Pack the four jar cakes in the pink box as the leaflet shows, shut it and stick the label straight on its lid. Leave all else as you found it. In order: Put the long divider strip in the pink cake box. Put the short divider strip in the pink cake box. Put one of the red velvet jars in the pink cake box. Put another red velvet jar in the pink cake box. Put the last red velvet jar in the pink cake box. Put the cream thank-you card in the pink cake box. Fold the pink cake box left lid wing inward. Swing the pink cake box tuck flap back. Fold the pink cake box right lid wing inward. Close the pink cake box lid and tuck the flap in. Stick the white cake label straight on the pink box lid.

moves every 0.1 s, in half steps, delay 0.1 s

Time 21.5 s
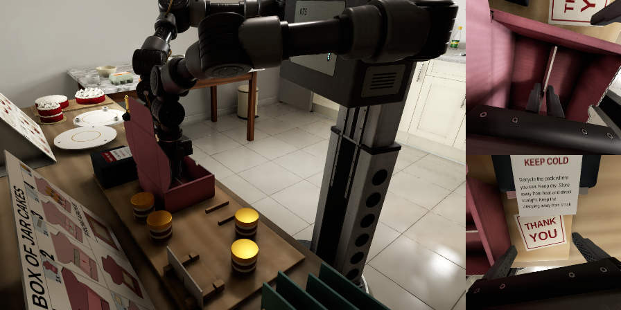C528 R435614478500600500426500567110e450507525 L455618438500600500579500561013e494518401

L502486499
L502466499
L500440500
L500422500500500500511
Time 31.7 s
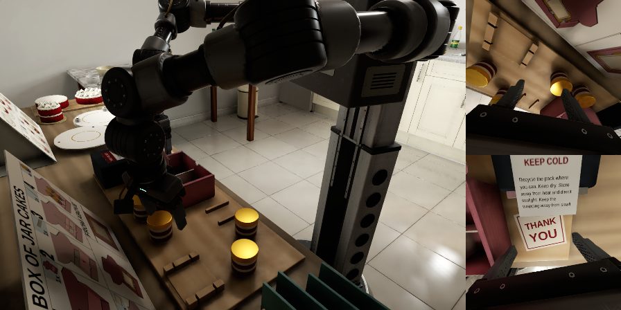C528 R435614478500600500426500567110e450507525 L458602376512596527411498546074e508509356

L426498616509482491500
L439500632503492496500
L446508633
L451516621
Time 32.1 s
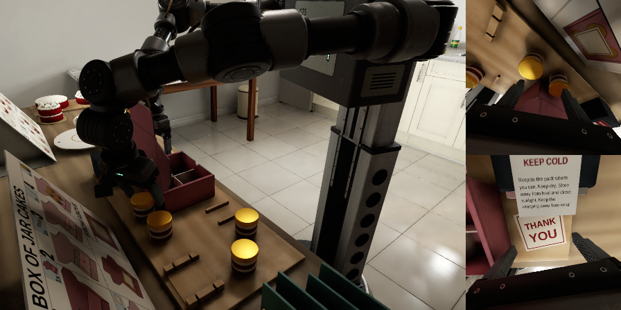C528 R435614478500600500426500567110e450507525 L445602400514594532408500539074e497515381

L468514580e484522588
L486508537
hold
hold
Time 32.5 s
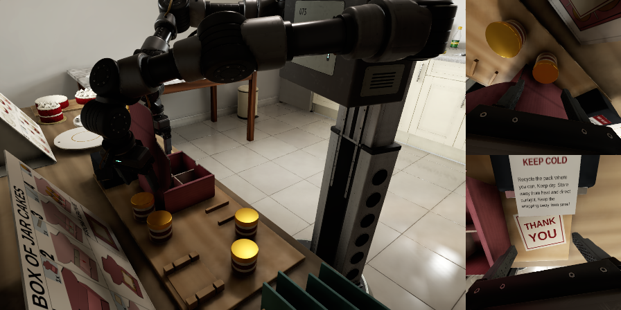C528 R435614478500600500426500567110e450507525 L441604410514594531408500539074e495518393

hold
hold
L498522501
L497544499
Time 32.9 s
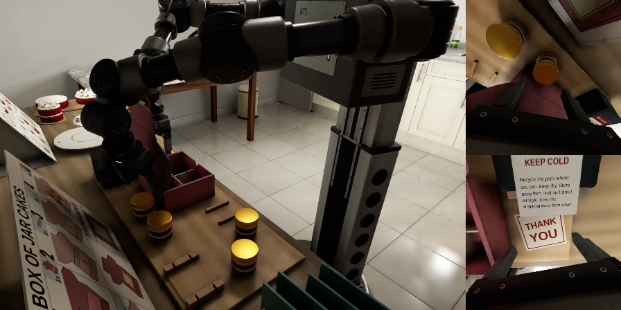C528 R435614478500600500426500567110e450507525 L441605410513594531408500539074e495518393

L499550498
L499536498500500500471
L499520498
L501508502
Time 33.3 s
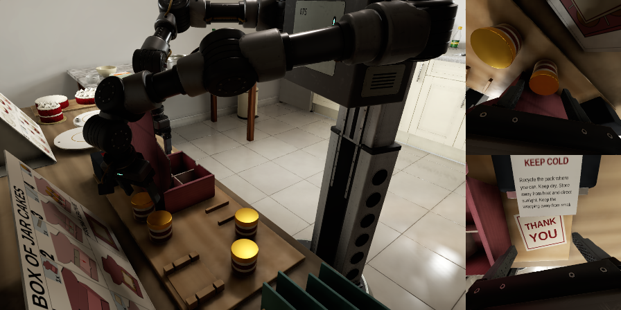C528 R435614478500600500426500567110e450507525 L441613410514594532408500539070e495525397

hold
hold
hold
L500496500
L500476500
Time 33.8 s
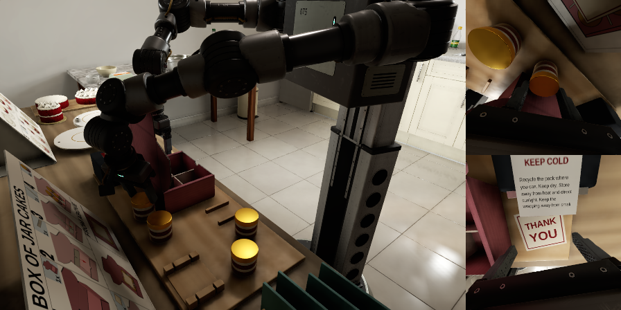C528 R435614478500600500426500567110e450507525 L441613410514594532408500539055e495525397

L500446500500498500500
L499404498498492501500
L504380491496484500500
L514378463492472498500
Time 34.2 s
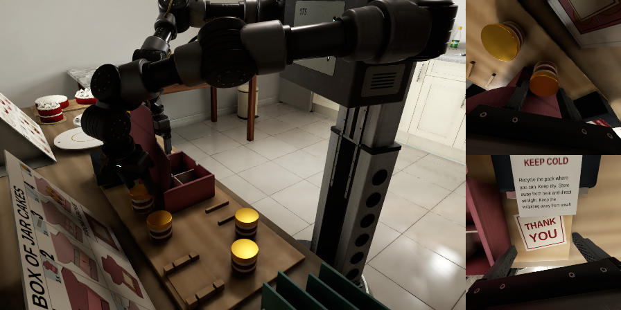C528 R435614478500600500426500567110e450507525 L440601410512594531407500536055e495513389

L529400428488460495500e531418379
L541440394488450495500e550444360
L550476376489448497500
L556498368492448498500
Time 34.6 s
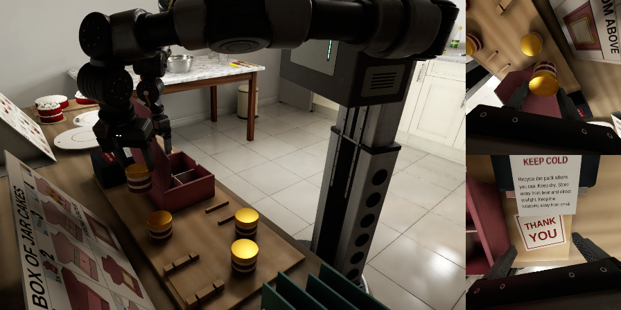C528 R435614478500600500426500567110e450507525 L446584395506596526400504508055e504501364

L564500378490448498500e580496374
L584500432491448500500e589492382
L607498493491448500500e589492398
L618498546494448501500e574508422
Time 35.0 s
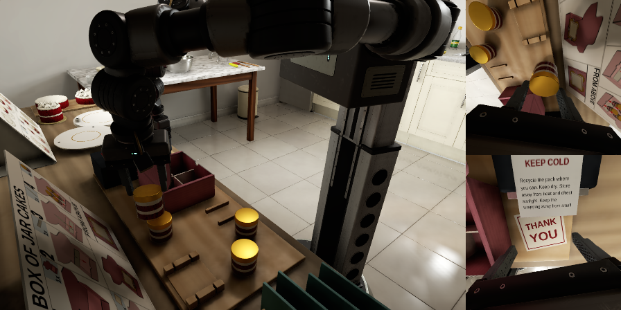C528 R435614478500600500426500567110e450507525 L460584376497598520404503473055e521500340

L616498572496448500500e548510454
L610500584496448502500e524510478
L609502589497448504500e504502495
L601500596499448503500e475480525
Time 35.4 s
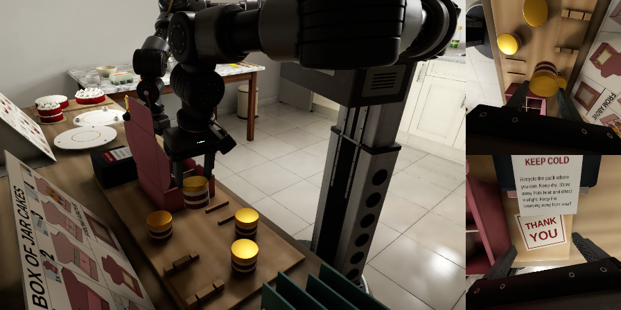C528 R435614478500600500426500567110e450507525 L482584389488598514420499440055e527502334

L582500599499448503500e442472558
L514498599500450504500e418474589
L443500596501450506500e410468612
L390500588501448506500e416468619
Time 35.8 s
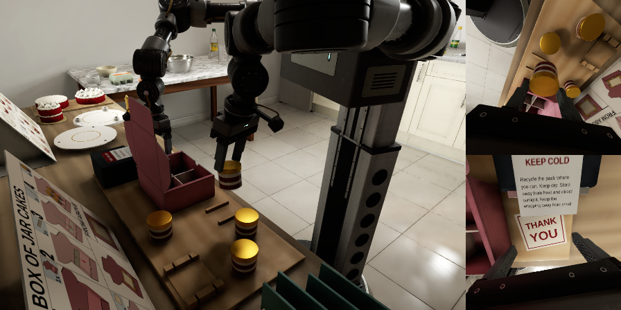C528 R435614478500600500426500567110e450507525 L493584408481598508445496416055e514496349

L377500579502446508500e430484615
L378498574503448510500e441506606
L380496573505448513500e449512604
L379498571507450512500e457512607
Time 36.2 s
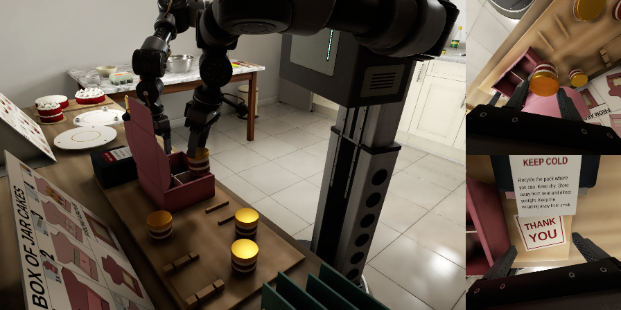C528 R435614478500600500426500567110e450507525 L469584424474597501479496402055e501495371

L379504571507452512500
L388526566506462511500
L407546559503474510500
L444540535501488506500
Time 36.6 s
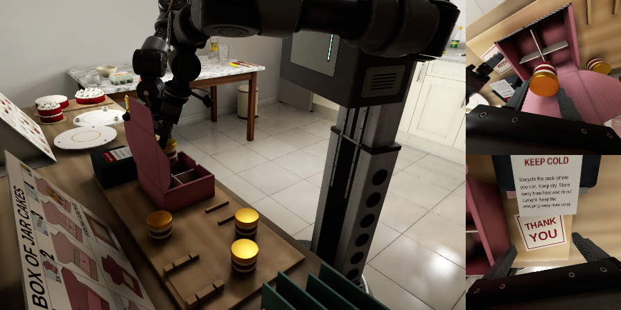C528 R435614478500600500426500567110e450507525 L446587437468595496509499400055e495502392

hold
hold
L503500496
hold
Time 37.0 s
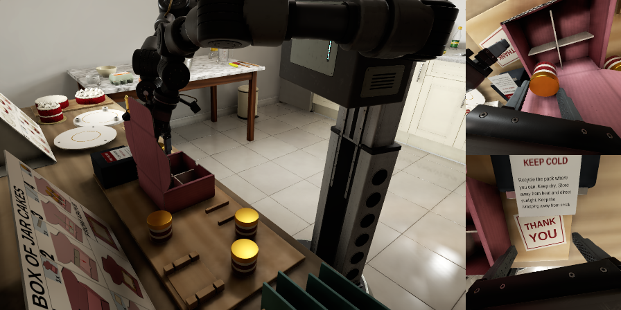C528 R435614478500600500426500567110e450507525 L442590440466594496512500401055e494504394

L498518501
L501548502
L503572501
L502576499e502570499
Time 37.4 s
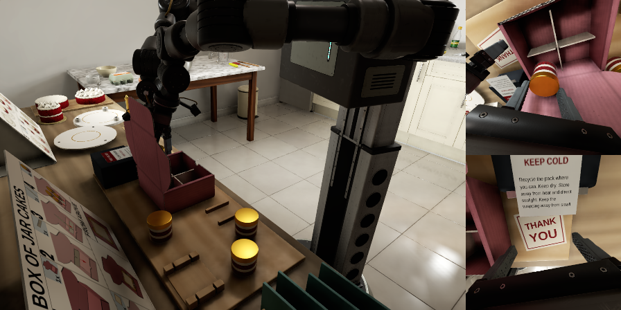C528 R435614478500600500426500567110e450508525 L442597440466594495512499401055e494510395

L500568500e504572500
L502556499e504554500
L502542499
L503528501
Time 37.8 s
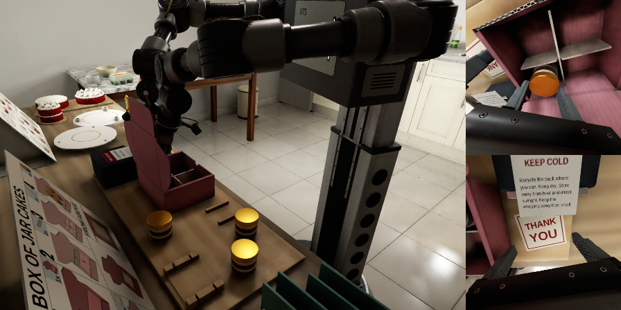C528 R435614478500600500426500567110e450508525 L442609440466594496512500401055e495521396

L501514502500500500510
L500506500500500500508
L500502500
hold
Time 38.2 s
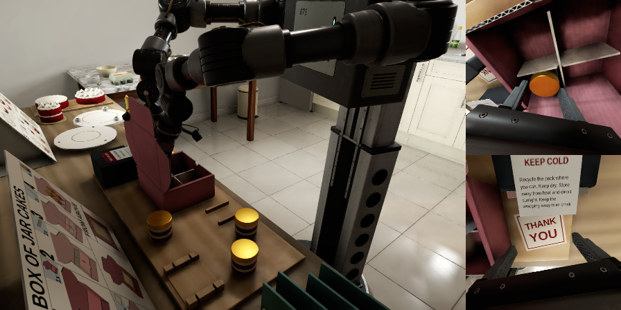C528 R435614478500600500426500567110e450507525 L442612440466594496512500401065e495522396

L500488500
L501470502
L500446500
L500426500
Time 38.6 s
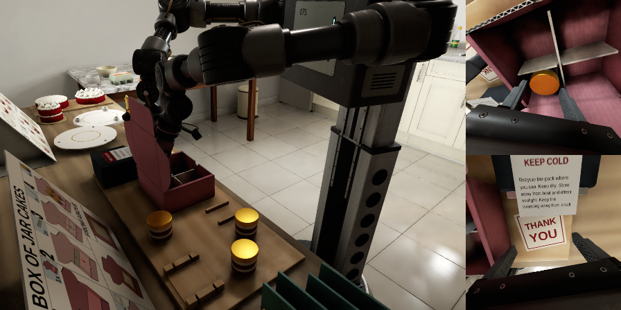C528 R435614478500600500426500567110e450507525 L442609440466594496512500401063e495519395

L522432482499508498510
L562462451497520495500e512462421
L597490423495536491500e525472385
L613502410493552488500
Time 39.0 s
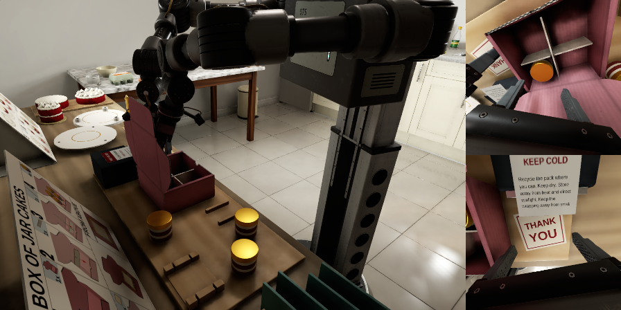C528 R435614479500600500426500567110e450507525 L449598435467594497503498400073e497511382

L614502412492560486500
L613502415493564488500
L610504417494564489500
L605504408496564488500e571490383
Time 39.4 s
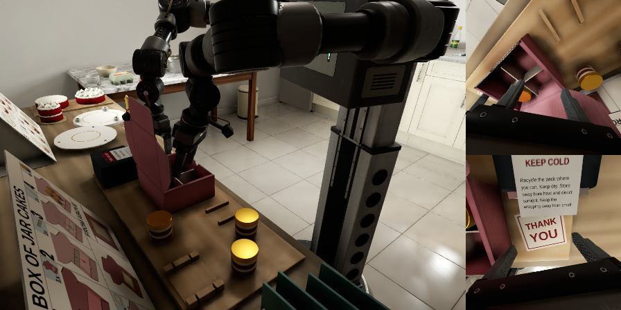C528 R435614478500600500426500567110e450508525 L471598418474597505464495407073e507509358

Re498500501 L566502403497564490500e574488397
Re500498500 L504502398498564492500e565488418
L446502402501564493500e543492450
L409502410501564493500e511492487
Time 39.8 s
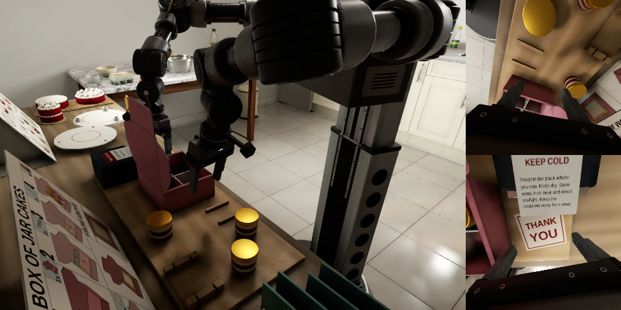C528 R435614478500600500426500567110e450507525 L479599399483598512428496431073e519507341

L395500418503564496500e485488519
L393502423504564498500e465492541
L413510460504560500500e452498555
L455532526505550502500
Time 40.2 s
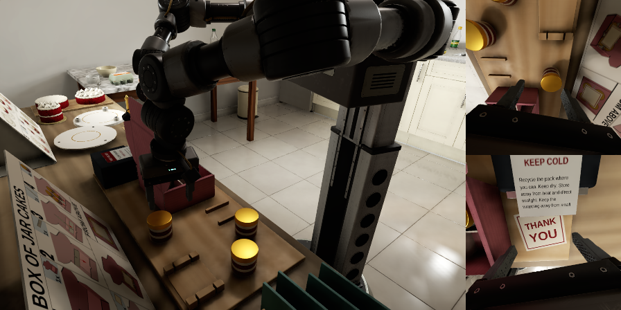C528 R435614478500600500426500567110e450507525 L459599383493598520405500468073e514506348

L487538561504534503500
L502524546501516502500
hold
hold
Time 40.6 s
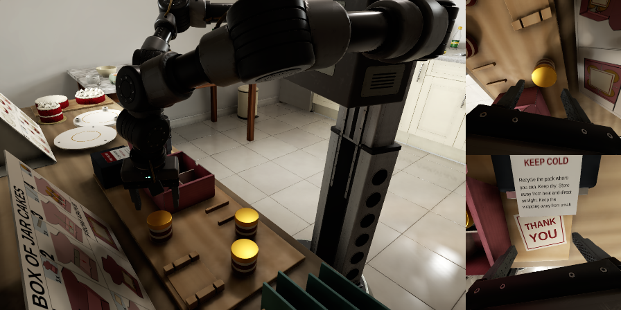C528 R435614478500600500426500567110e450507525 L455604390497597523401500488073e510509353

L502502499500500500500
L500504500
L500522500
L500542500
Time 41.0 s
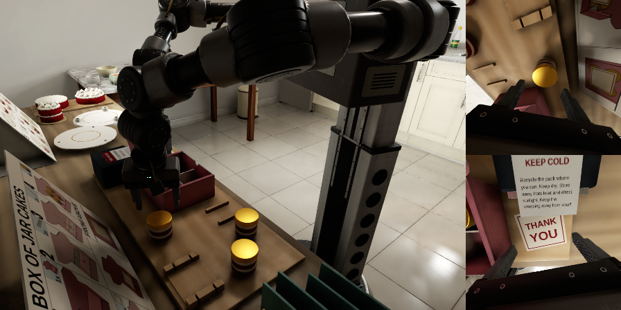C528 R435614478500600500426500567110e450507525 L455605390497597523401500488073e509510354

L501548497
L499538498500500500471
L499520498
hold
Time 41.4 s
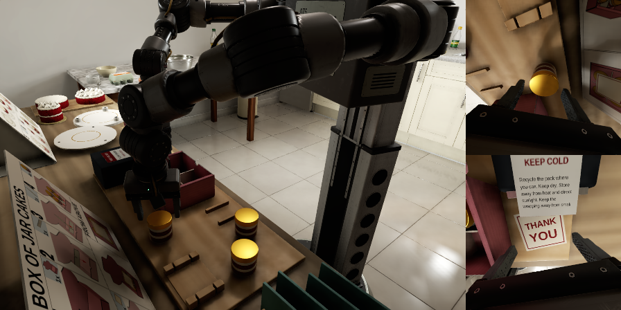C528 R435614478500600500426500567110e450507525 L455613390497597523401500488071e509515355

hold
hold
hold
L500494500
L500474500
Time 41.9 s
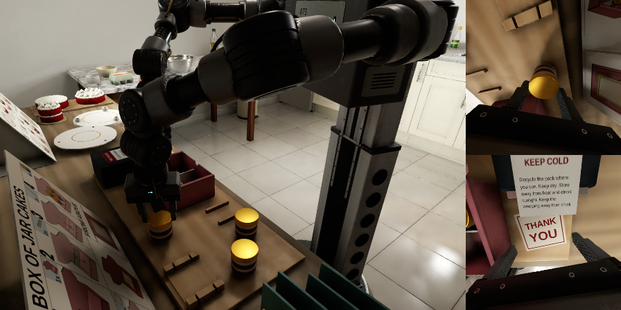C528 R435614478500600500426500567110e450507525 L455613390497597523401500488056e509515355

L498448496500496500500
L490428473497480499500
L484418449496460497500
L496418446496446497500e528448463
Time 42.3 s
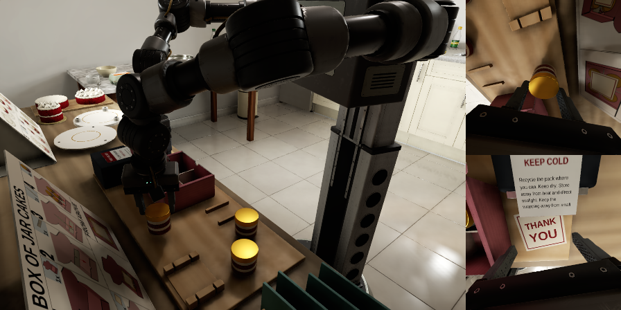C528 R435614478500600500426500567110e450507525 L454603387495598521402500479056e511508352

L517426464496438497500
L548450504495436498500
L573476538496434497500
L584494560497434499500
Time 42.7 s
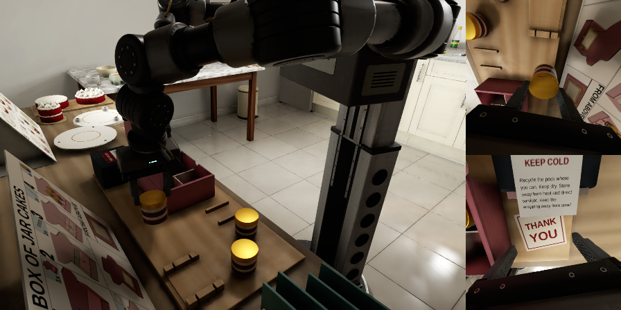C528 R435614478500600500426500567110e450507524 L459591383489598515419500441056e518502343

L583498562501434502500e517506482
L581500563502436504500
L582500565504434503500
L567498575504434503500
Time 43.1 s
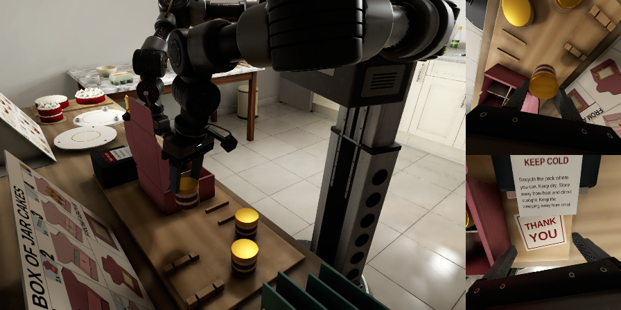C528 R435614478500600500426500567110e450507525 L475590395482598508452498412056e519504341

L546500586505438504500e446482565
L504500600504460503500e429472597
L464500610500482500500e426478612
L436502614e432498615
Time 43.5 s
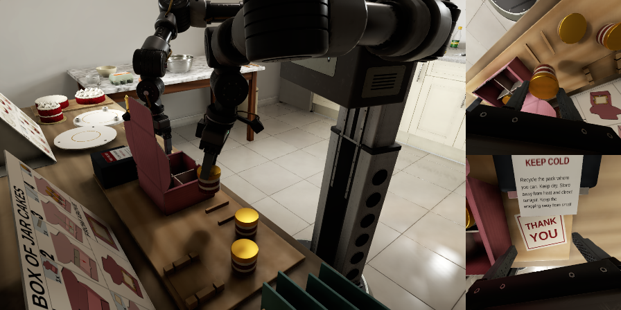C528 R435614478500600500426500567110e450507525 L482590412477597503485500401056e507501358

L428502611e443506614
L426500608e455506610
L427500609e461506618
L423500611501500502500e469506616
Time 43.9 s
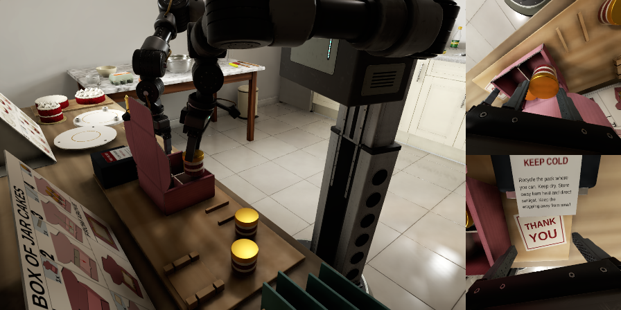C528 R435615478500600500426500567110e450507525 L467591434478598503486499401055e497502381

L428500604e477516610
L453500568e488518570
hold
hold
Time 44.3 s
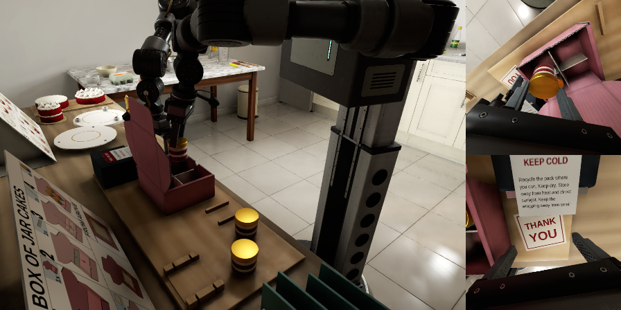C528 R435614479500600500426500567110e450507525 L456591451478598503486499401056e494504397

hold
hold
hold
L499500503
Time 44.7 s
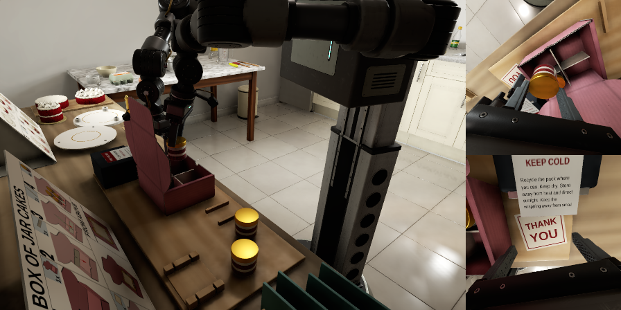C528 R435614478500600500426500567110e450507525 L456591450478597503486500401056e494504396

L499500503
hold
hold
hold
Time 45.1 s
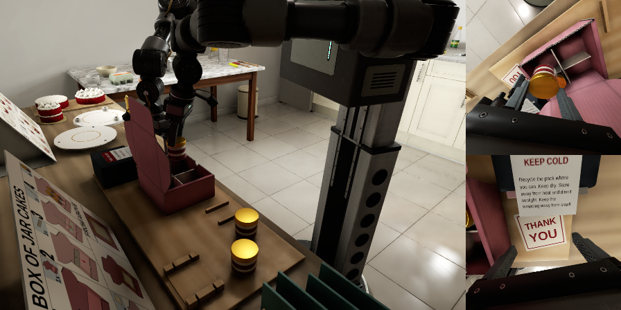C528 R435614478500600500426500567110e450507525 L456591451478597503486500401056e494504397

hold
L500530500
L500562500
L502580499
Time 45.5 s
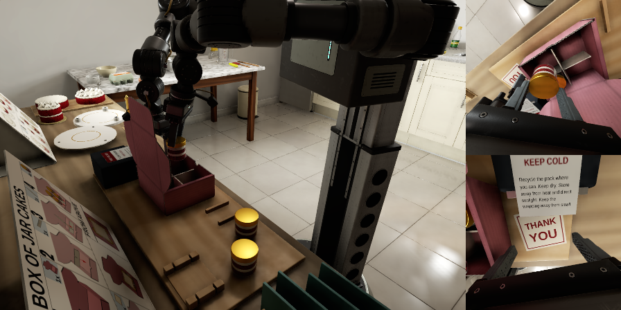C528 R435614478500600500426500567110e450507525 L456595451478597503486500401055e494509397

L500574500
L500562500
L502548499e501530506
L502532499e502520504
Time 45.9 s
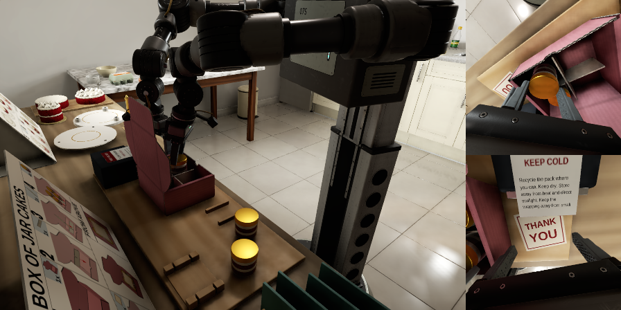C528 R435614478500600500426500567110e450507525 L455609451478597503486500401055e494518398

L500520500501500502510e501512502
L500510500500500500508
hold
hold
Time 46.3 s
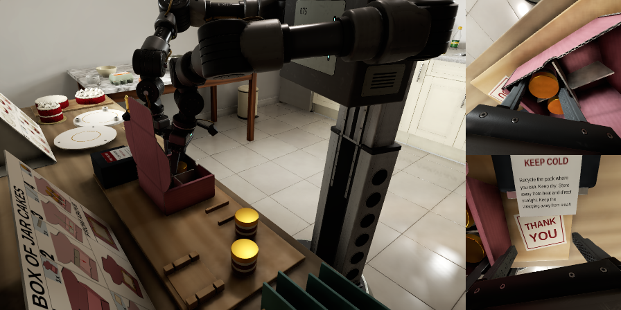C528 R435614478500600500426500567110e450507525 L456613451478597503486500401065e494519399

L501496502
L500480500
L500458500
L500434500
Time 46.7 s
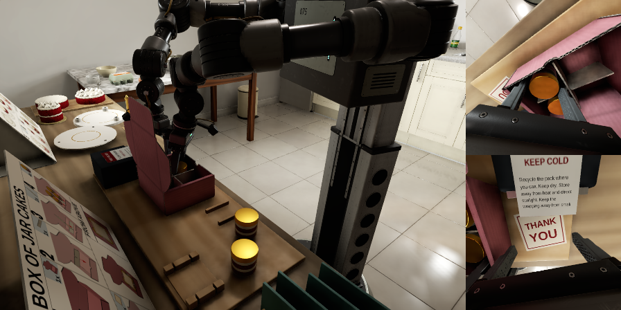C528 R435614478500600500426500567110e450507525 L456610451478597503486500401063e494517398

L504426495500504500510
L524448473495526498500e501450463
L545482449487552498500
L555504437483576498500
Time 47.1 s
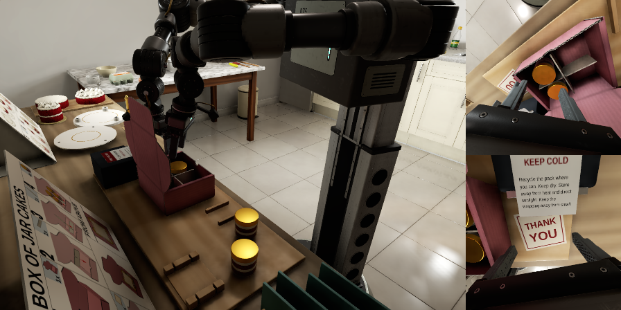C528 R435614478500600500426500567110e450507525 L458599448478598503475497403072e495508392

L553508438482586496500
L551506443481592494500e512472450
L550506444481594494500e512470459
L550506446483596493500e514472458
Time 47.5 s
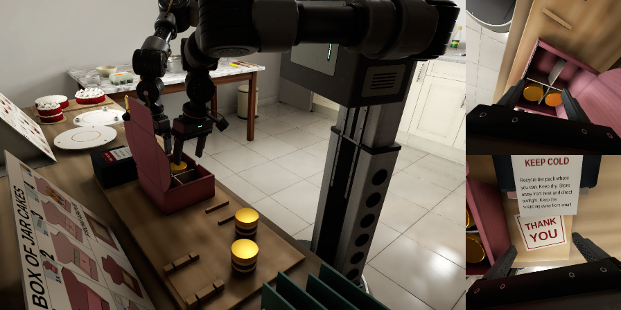C528 R435614478500600500426500567110e450507525 L469600436482598503425488434074e497503382

L550506444484596495500e516476453
L551504443486598494500e516478458
L550506444487596493500e517480459
L551508443487596493500e519480458
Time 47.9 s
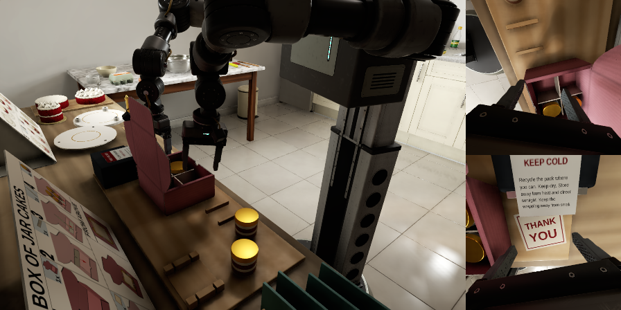C528 R435614478500600500426500567110e450507525 L479601425487599502401487496074e500499373

L550506444488596495500
L550504446490596494500
L550506446492596493500
L550506444492598493500
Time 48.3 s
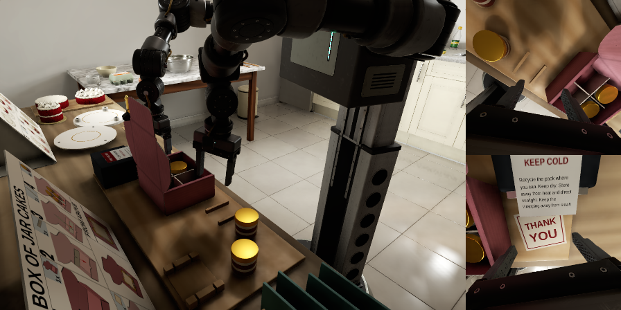C528 R435614478500600500426500567110e450507525 L489602414492600501419493558074e504496364

L550506444493596495500e528506446
L550504444494598494500e532510442
L551506443496594493500e539518436
L556506439496586493500e545520431
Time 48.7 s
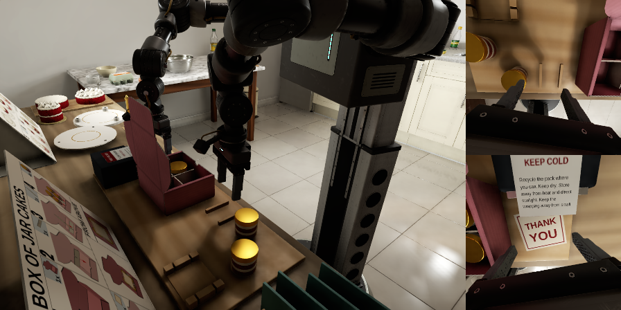C528 R435614478500600500426500567110e450507525 L498604403497600501472499596074e511497353

L556506439497572495500e547516434
L537504460498546496500e530506459
L516504483e513500482
L502500499e500500500
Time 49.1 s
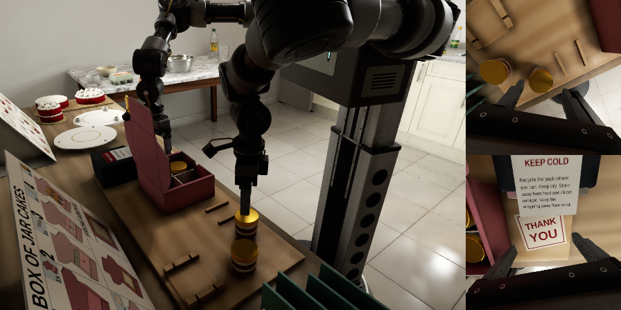C528 R435614478500600500426500567110e450507525 L507605393500600500514500599073e517500345

Le500500500
L499500503500500500500
L500500500
hold
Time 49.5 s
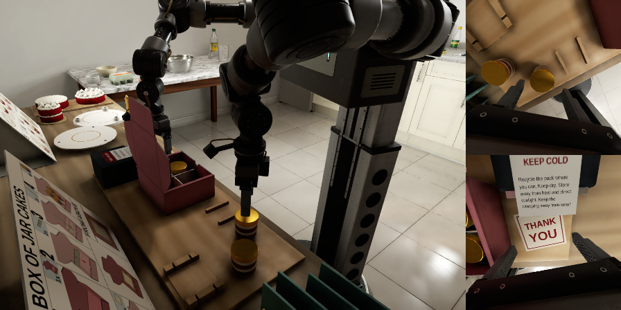C528 R435614478500600500426500567110e450507525 L507605393500600500514500599073e517500345

L500512500
L498534501
L497546499
L499544498e502550495
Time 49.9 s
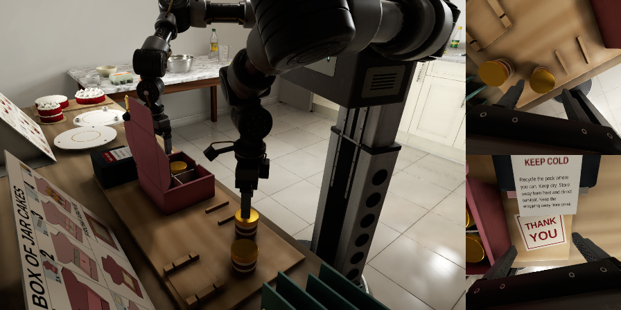C528 R435614478500600500426500567110e450507525 L507609393500600500514500599073e516505345

L501528497500500500471e507542487
L502514499
hold
hold
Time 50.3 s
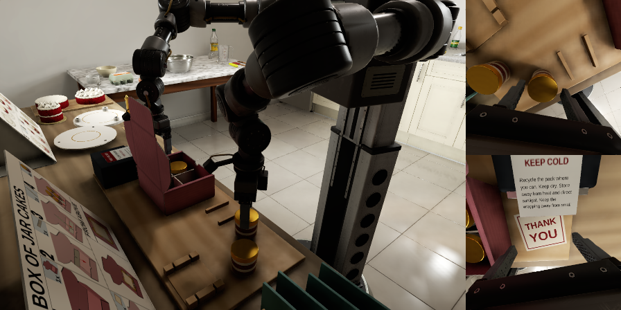C528 R435614478500600500426500567110e450507525 L507614393501600500514500599057e517510344

hold
hold
L500486500
L500462500
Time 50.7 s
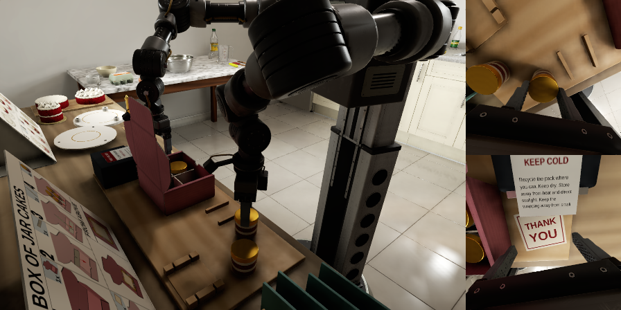C528 R435614478500600500426500567110e450507525 L507614393501600500514500599055e517510344

L486438516
L464422544
L444420569
L432426581e452438576
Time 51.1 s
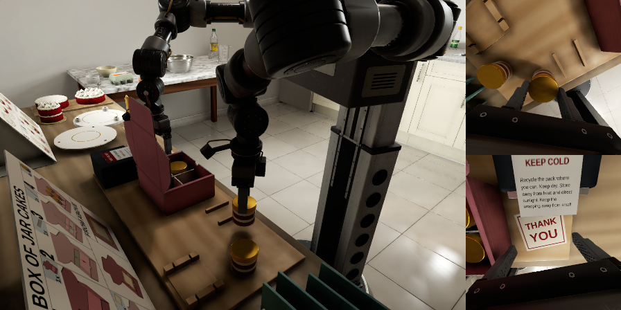C528 R435614478500600500426500567110e450507525 L503601398500600500514500599055e513499349

L426442587e452450584
L419462591e451470592
L416482593e452494593
L413494592e456506596
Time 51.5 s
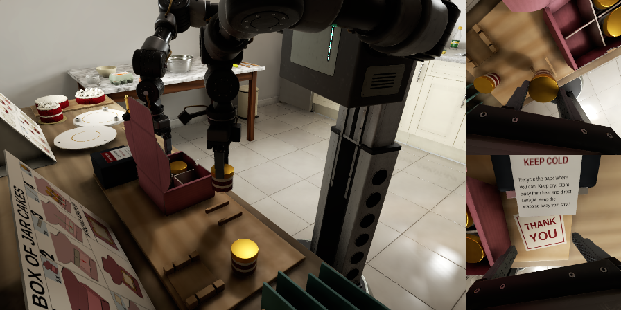C528 R435614478500600500426500567110e450507525 L488591415501600500514500599055e503492367

L411500593e460508603
L411502593e465510609
L430502573e476508587
L464502539
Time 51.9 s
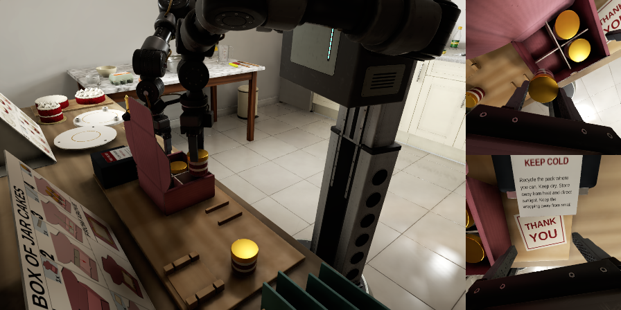C528 R435614478500600500426500567110e450507525 L470591433501600500514500599055e496494388

hold
hold
hold
L500498500
